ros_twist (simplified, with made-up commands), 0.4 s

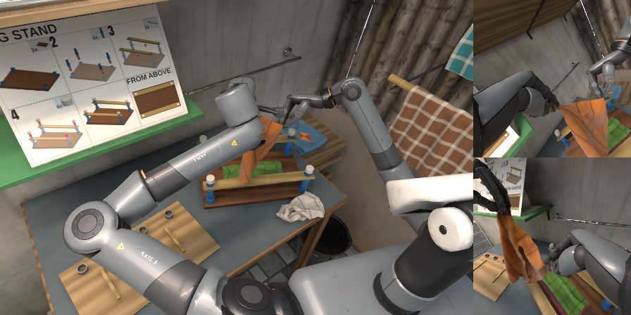R 630 -78 1123, -28 62 -73, 87 49 8, 0, tips 15 42 123, 24 49 124, 6 49 126, -13 48 121. L 601 58 1225, 36 -22 -91, -88 24 -41, 0, tips 12 -47 122, 24 -50 124, 6 -54 128, -13 -48 121. Base. Camera -51 303 1730, 66 -23 -71, -27 -96 7

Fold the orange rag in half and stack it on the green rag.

right_twist: {linear: {x: -0.023, y: 0.033, z: -0.033}, angular: {x: 0.36, y: 0.25, z: 0.43}}
right_gripper: {position: 0.000}
right_thumb: {thumb_x: 0.000, thumb_y: 0.000, thumb_z: 0.000}
right_index: {index_x: 0.000, index_y: 0.000, index_z: 0.000}
right_middle: {middle_x: 0.000, middle_y: 0.000, middle_z: 0.000}
right_ring: {ring_x: 0.000, ring_y: 0.000, ring_z: 0.000}
left_twist: {linear: {x: -0.074, y: -0.026, z: 0.024}, angular: {x: -0.09, y: -0.07, z: -0.09}}
left_gripper: {position: 0.000}
left_thumb: {thumb_x: 0.000, thumb_y: 0.000, thumb_z: 0.000}
left_index: {index_x: 0.000, index_y: 0.000, index_z: 0.000}
left_middle: {middle_x: 0.000, middle_y: 0.000, middle_z: 0.000}
left_ring: {ring_x: 0.000, ring_y: 0.000, ring_z: 0.000}
cmd_vel: {linear: {x: 0.000, y: 0.000}, angular: {z: 0.000}}
